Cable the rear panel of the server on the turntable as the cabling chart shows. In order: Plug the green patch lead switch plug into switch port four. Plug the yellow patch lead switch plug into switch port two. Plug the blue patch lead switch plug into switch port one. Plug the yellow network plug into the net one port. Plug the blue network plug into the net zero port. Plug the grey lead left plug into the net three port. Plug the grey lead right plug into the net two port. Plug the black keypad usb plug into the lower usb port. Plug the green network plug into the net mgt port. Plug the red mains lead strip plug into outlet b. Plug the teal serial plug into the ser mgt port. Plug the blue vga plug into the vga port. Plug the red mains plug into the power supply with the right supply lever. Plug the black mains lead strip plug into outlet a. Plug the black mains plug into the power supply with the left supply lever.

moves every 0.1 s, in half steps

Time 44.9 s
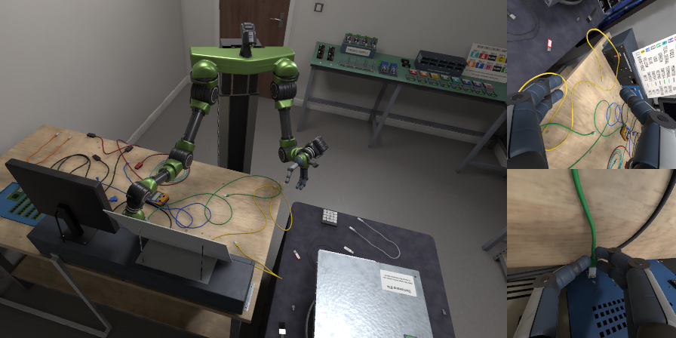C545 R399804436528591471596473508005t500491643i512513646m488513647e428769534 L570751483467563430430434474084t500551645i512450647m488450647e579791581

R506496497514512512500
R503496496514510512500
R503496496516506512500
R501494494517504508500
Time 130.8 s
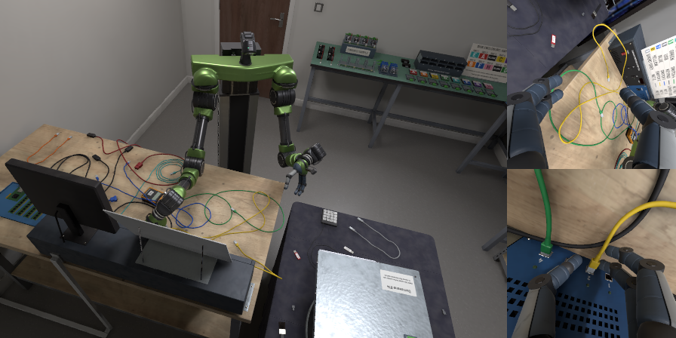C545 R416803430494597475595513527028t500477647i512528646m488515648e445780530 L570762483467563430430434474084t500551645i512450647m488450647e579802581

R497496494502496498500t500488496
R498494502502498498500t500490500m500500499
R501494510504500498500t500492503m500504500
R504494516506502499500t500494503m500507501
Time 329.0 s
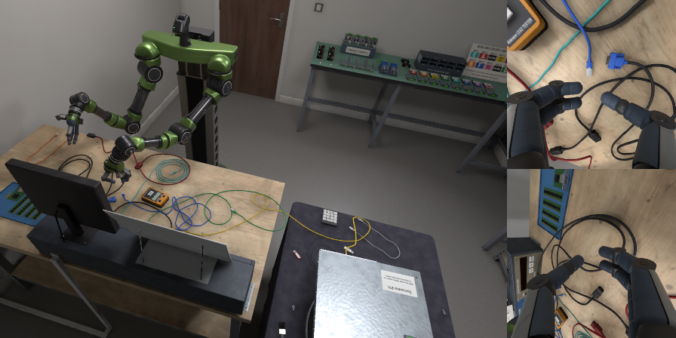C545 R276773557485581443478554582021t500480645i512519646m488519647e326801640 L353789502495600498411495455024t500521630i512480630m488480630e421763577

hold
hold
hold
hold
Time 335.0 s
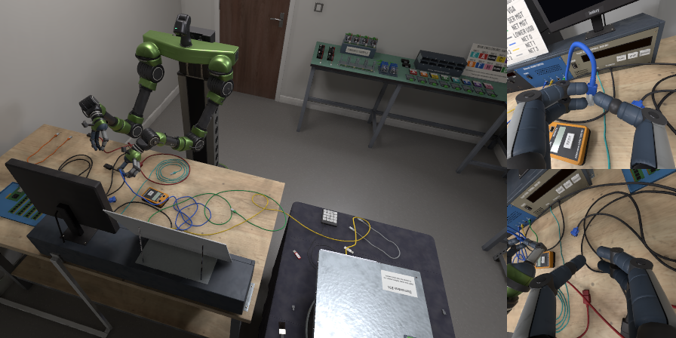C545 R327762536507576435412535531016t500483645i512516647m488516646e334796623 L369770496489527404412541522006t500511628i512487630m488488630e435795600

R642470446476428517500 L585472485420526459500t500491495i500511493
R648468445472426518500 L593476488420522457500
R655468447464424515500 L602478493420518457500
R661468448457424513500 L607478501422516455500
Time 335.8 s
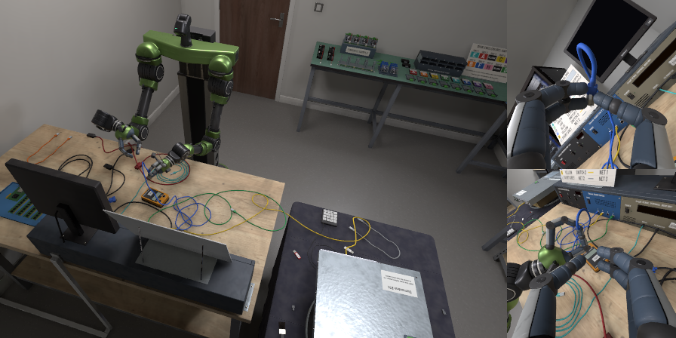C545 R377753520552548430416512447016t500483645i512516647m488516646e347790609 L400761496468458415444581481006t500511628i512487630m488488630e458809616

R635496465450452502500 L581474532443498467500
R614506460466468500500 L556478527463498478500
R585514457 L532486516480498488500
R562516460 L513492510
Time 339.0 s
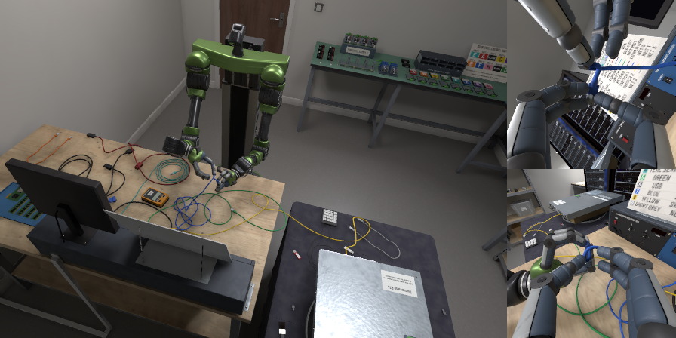C545 R474755493564535432427500431015t500483646i512516647m488516646e430788588 L486757483462445425455581463006t500512628i512488630m488488630e537812605

B499571500
B499573500
Rt500499500 B499574500
Lt500491496i500511492m500510494 B498575499
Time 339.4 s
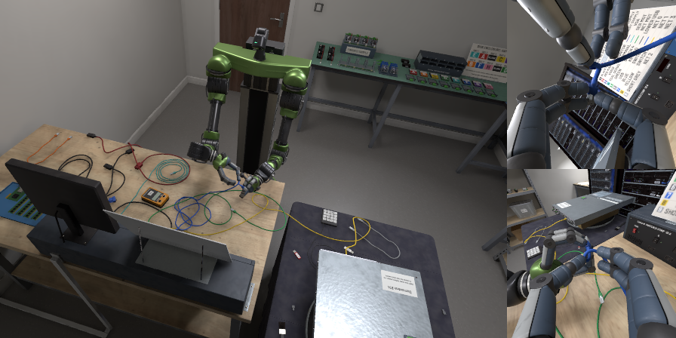C545 R505755486564535432427500431016t500483645i512516647m488516646e460788581 L516757476462445425455581463006t500512628i512488630m488488630e567812598

B498576499
B499576500
B499576500
B499576500
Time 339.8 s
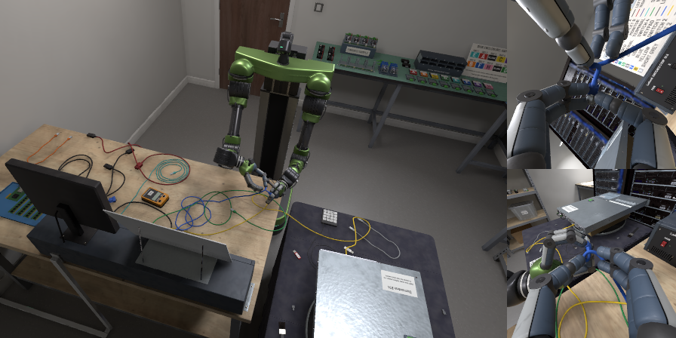C545 R537755478564535432427500431016t500482645i512516647m488516646e492788574 L548758468462445425455581463007t500513629i512489629m488488630e599812591

B499576499
B499575499
B498574500
B498573500
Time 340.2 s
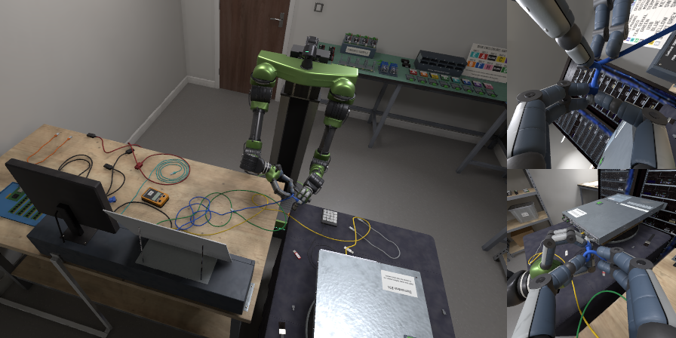C545 R564755472564535432427500432016t500482645i512516647m488516646e524788567 L575757462462445425455581463007t500513629i512489629m488488630e631812583

Lt500490495i500510494 B499572500
B499570500
B499567500
B499565499
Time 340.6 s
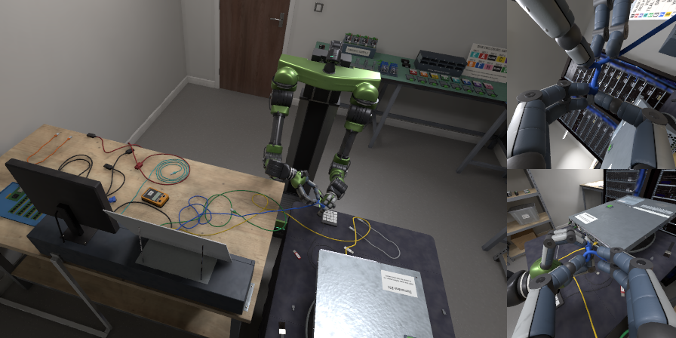C545 R597755464564535432427500432016t500482645i512516647m488516646e553788560 L608758454462445425455581463007t500513629i512489629m488488630e660812576

B499562499
B499560500
B499557500
Rt500501501 B499553500
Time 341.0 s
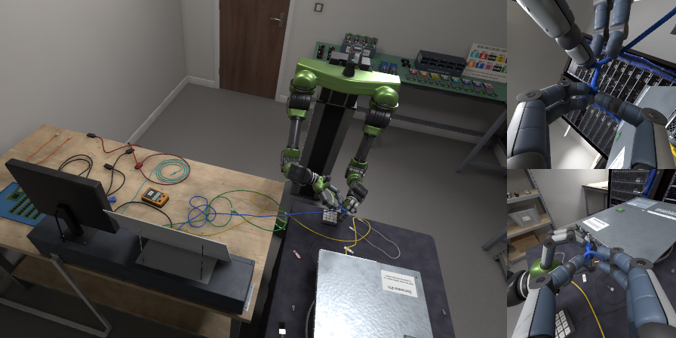C545 R621755458564535431427500432016t500482645i512516647m488516646e578788554 L633757448462445426455581463007t500513629i512489629m488488630e685812570

B499549500
B499546500
Rm500501500 B499543499
R498500502 B499539500
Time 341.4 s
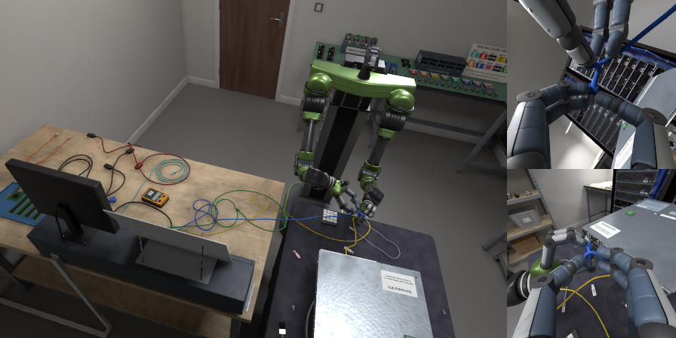C545 R640755454564535431427500432016t500483646i512516647m488516646e598788549 L651758444462445426455581463007t500513629i512489629m488488630e705812565

B499534500
Rt500500499 B500530500
B500525500
B500521500
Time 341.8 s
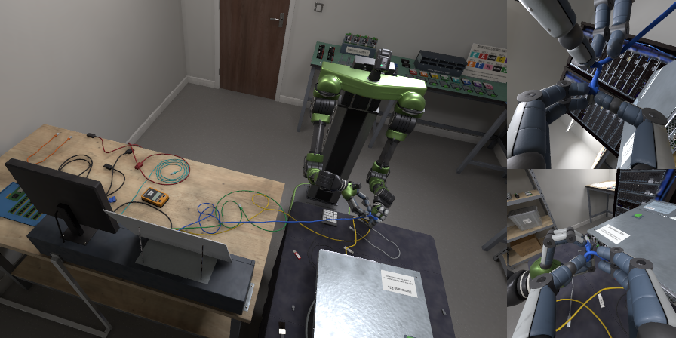C545 R652756451564535431427500432016t500483645i512516647m488517646e611788546 L663758441462445426455581463007t500513629i512489629m488488630e718812562

Rt500499500 B499516500
B500512500
Rm500500501 B500507500
hold
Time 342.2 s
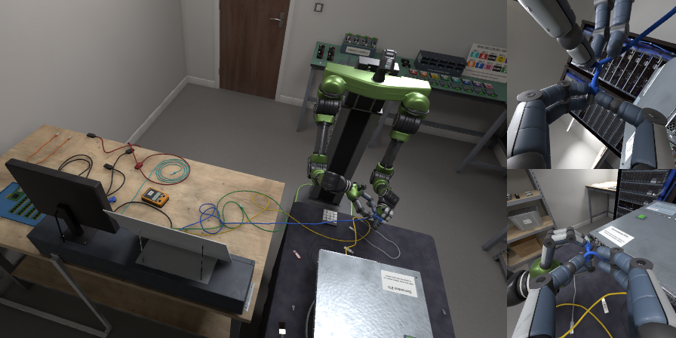C545 R657755450564535431427500432016t500483645i512516647m488517647e616788545 L668757440462445426455581463007t500513629i512489629m488488630e723812561

hold
hold
hold
hold
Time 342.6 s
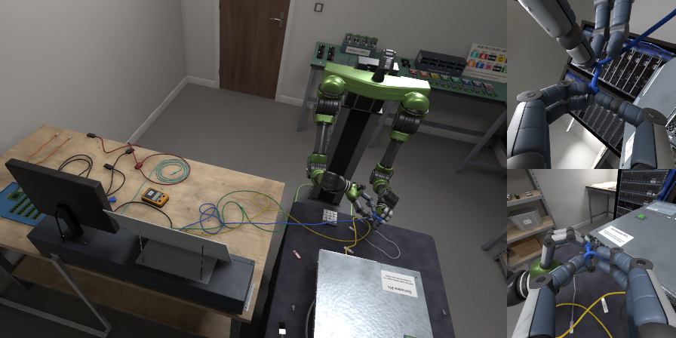C545 R656755450564535431427500432016t500483645i512516647m488516647e616788545 L667757440462445426455581463007t500513629i512489629m488488630e723812561

hold
R502500502m500500499
R508506497497504494500
R513516490495508491500
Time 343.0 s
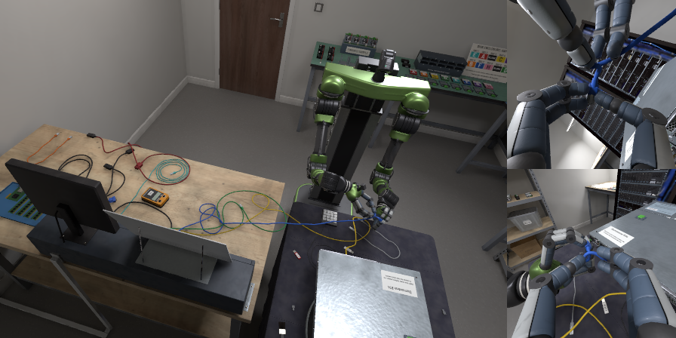C545 R656756450564534431426500432016t500483645i512516647m488516646e616788545 L667757440462445426455581463007t500513629i512489629m488488630e723812561

R520522485494512487500
R524524483492514485500
R528518480t500499501 Lt500489494i500508495
R530514480
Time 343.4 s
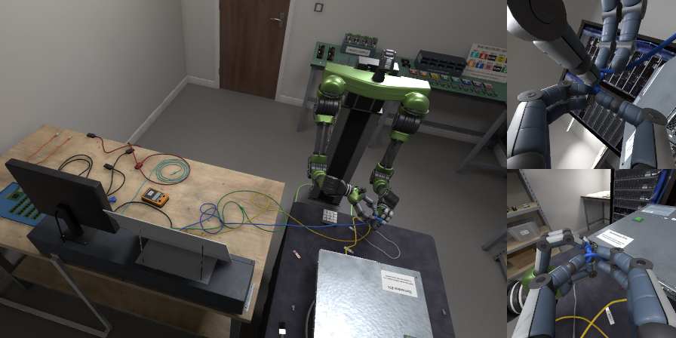C545 R659759447562527426423503437015t500483645i512516647m488516646e618792549 L668758439462445425455582463007t500513629i512490629m488488630e723812561

R526506483
R520504485500502498500m500501501
R515502490
Rt500496502
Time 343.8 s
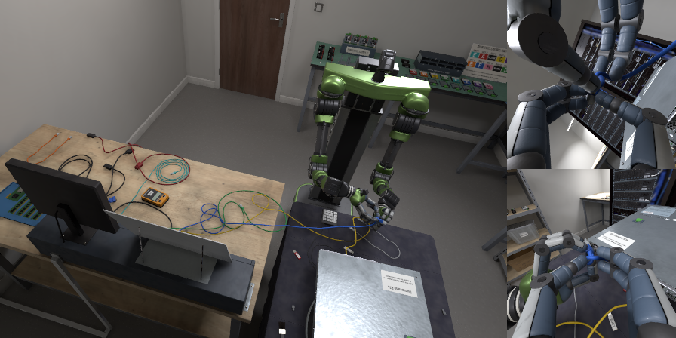C545 R662759446561526425422504438013t500486644i512516647m488516646e619792549 L668758439462445425455582463007t500513629i512490629m488488630e723812561

Rt500495502
Rt500494503
Rt500493503
Rt500492503m500502502
R506502497
R499500504t500492503m500503502
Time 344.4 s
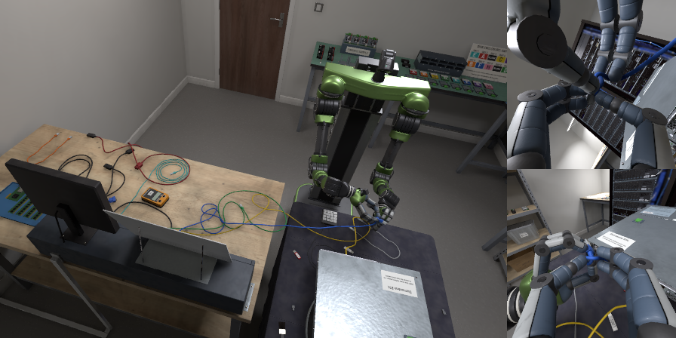C545 R662759446561526425422504438013t500485645i512516647m488515647e619792549 L668758439462445426455582463007t500513629i512490629m488488630e723812561

R488498514t500491503
R475492525
R466486534m500504501
R463480543t500494502
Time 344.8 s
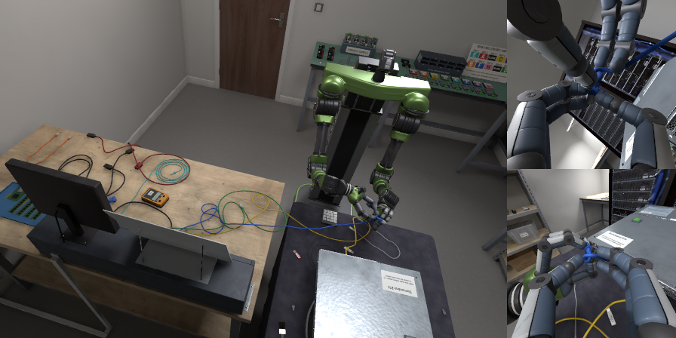C545 R658758449561526425422504438020t500479647i512516647m488515647e618793551 L667758440461445426455581463007t500513629i512489629m488488630e723812561

R462474551m500505501
R471468556t500504499m500503500
R483464557t500506498m500499499
R494466549
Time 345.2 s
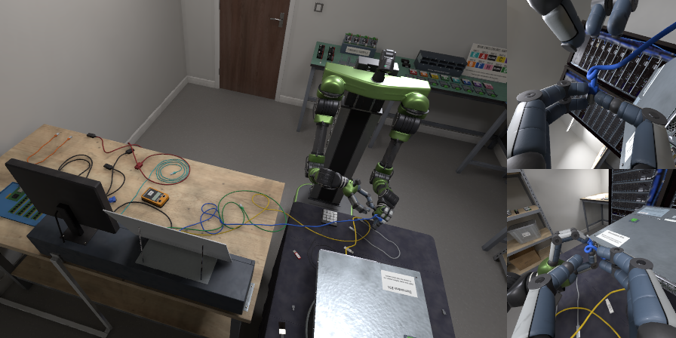C545 R653754457561526425422504438020t500480647i512516647m488518647e615795553 L667757440462445426455581463007t500513629i512489630m488489630e723812561

R501472540
R503482526m500499500
R504490516m500499500
hold
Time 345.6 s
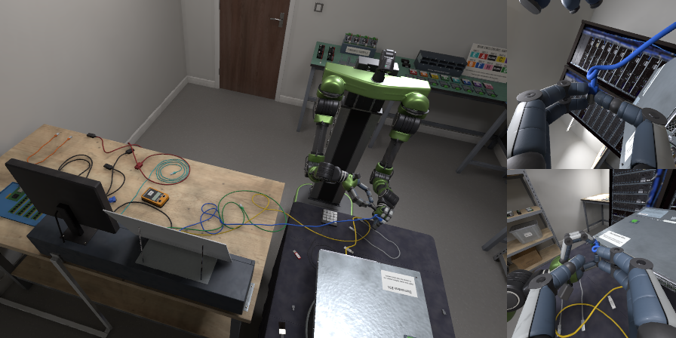C545 R653751461561526425422504438017t500482646i512516647m488517647e615796554 L667757440462445426455581463007t500513629i512489630m488489630e723812561

hold
Lt500489493i500509495
hold
hold
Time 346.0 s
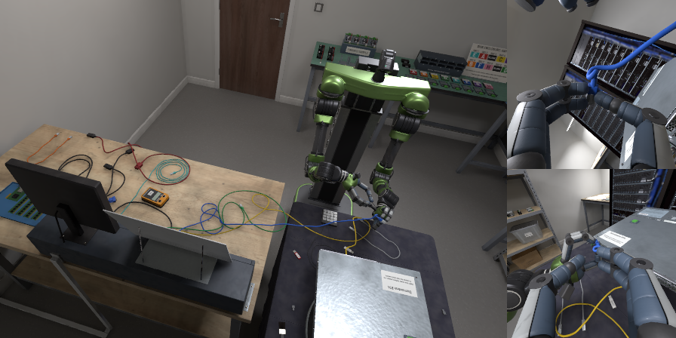C545 R654750462561526425422504438017t500482646i512516647m488516647e615796554 L667757440462445426455581463006t500512629i512488630m488489630e723812561

hold
hold
hold
R498500502
hold
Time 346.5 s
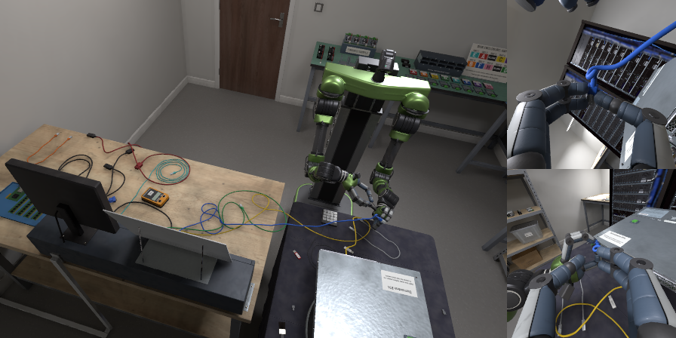C545 R653750462561526425422504438017t500482646i512516647m488516647e615796554 L667757440462445426455581463006t500512628i512488630m488489630e723812561

hold
R493506493502500500500t500493500i500508500m500508500
R484514486504500500500t500491500i500510500m500510500
R477520479504502500500m500508500
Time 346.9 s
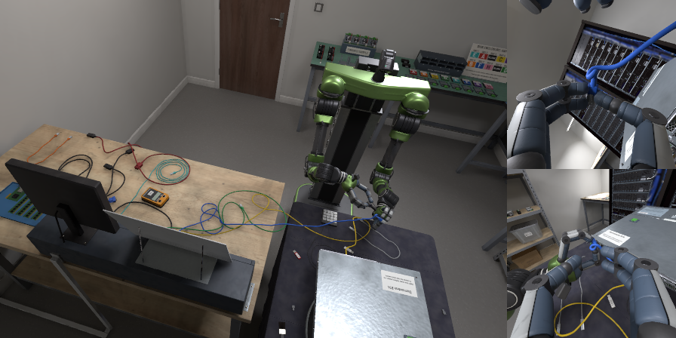C545 R652752460561527426422505438031t500475646i512523647m488524647e615796554 L667757440462445426455581463006t500512628i512488630m488489630e723812561

R475524475506502499500
R475526475
R477524475506502499500
R491522475
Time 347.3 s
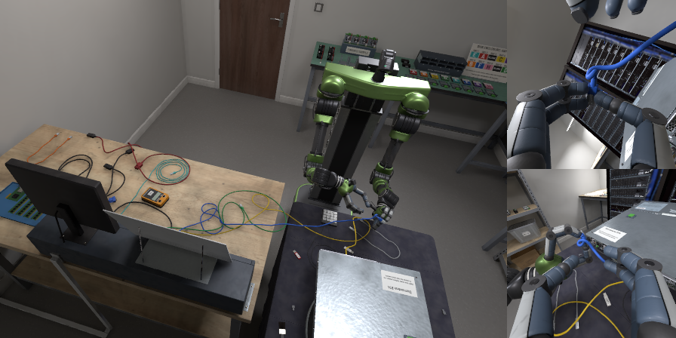C545 R648756456561529426421507439036t500473646i512526647m488526647e613795553 L667757440462445426455581463006t500512628i512488630m488489630e723812561

R509520473
R523520473500500500500
R531520474
R533518474
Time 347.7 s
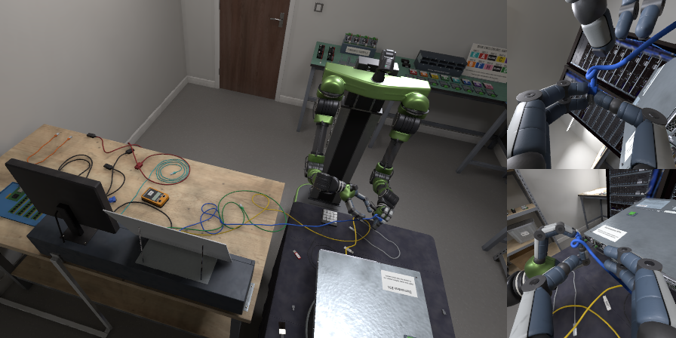C545 R651760451561529426421508439036t500473646i512526647m488526647e614794552 L667757440462445426455581463006t500512628i512488630m488489630e723812561

R533518474
R533518474
R531516476
R530508482
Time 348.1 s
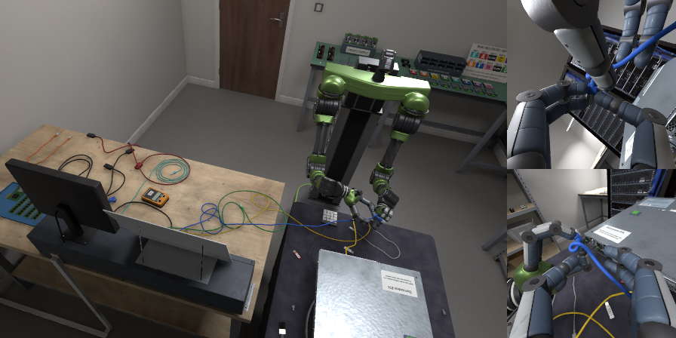C545 R656762447561529426421508439036t500473646i512526647m488526647e617793551 L667757440462445426455581463006t500512628i512488630m488489630e723812561

R525496489
R524488495
R522484497
R522484497 Lt500490495i500510493
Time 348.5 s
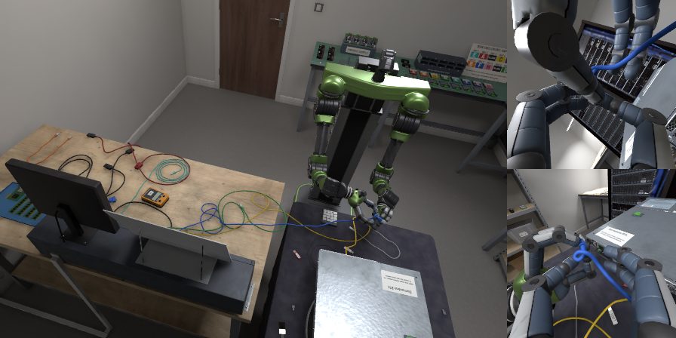C545 R660761446561529426421507439036t500473646i512526647m488526647e619792549 L667757440462445426455581463006t500512628i512488630m488489630e723812561

R520484498
hold
R508492501
hold
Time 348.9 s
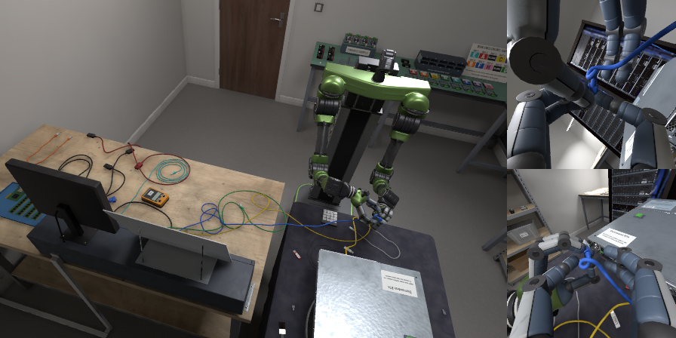C545 R662760445560529426421508439036t500473646i512526647m488526647e620791548 L667757440462445426455581463006t500512628i512488630m488489630e723812561

hold
hold
R504496503
R506496503
R506496503
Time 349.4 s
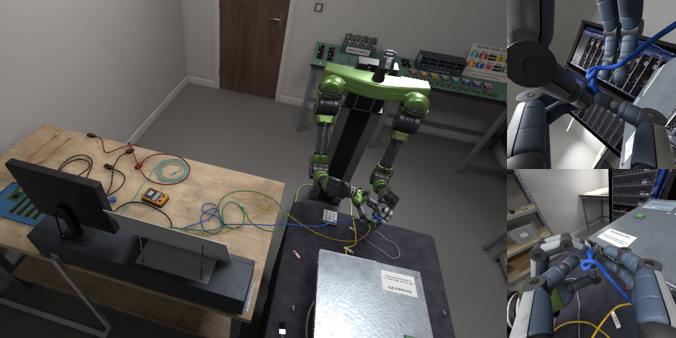C545 R663759445560529426421508439036t500473646i512526647m488526647e620791548 L667757440462445426455581463006t500512628i512488630m488489630e723812561

L500498502
hold
hold
R500498502t500511500i500490500m500491500
Rt500519499i500483497
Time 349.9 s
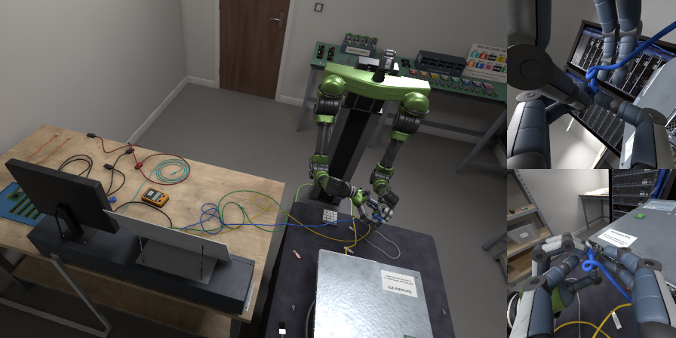C545 R663759445560529426421508439032t500475646i512524647m488524647e620791548 L667757440462445426455581463006t500512628i512488630m488489630e723812561

Rt500517499i500482497m500492500
Ri500483495
hold
Rt500505499i500483493
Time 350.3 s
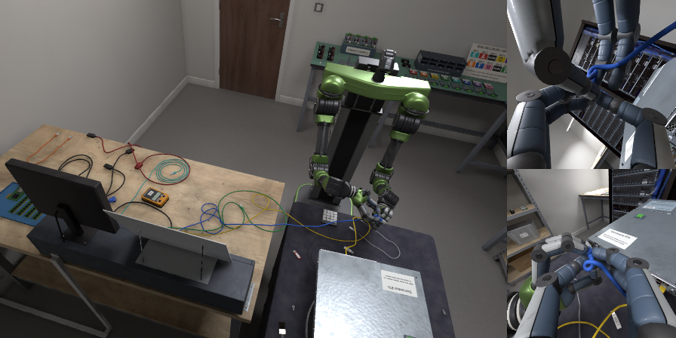C545 R663759445560529426421508439006t500489646i512509645m488517647e620791548 L667757440462445426455581463006t500512628i512488630m488489630e723812561

Rt500507497i500483493
Rt500510496
Rt500513495
Rt500514494
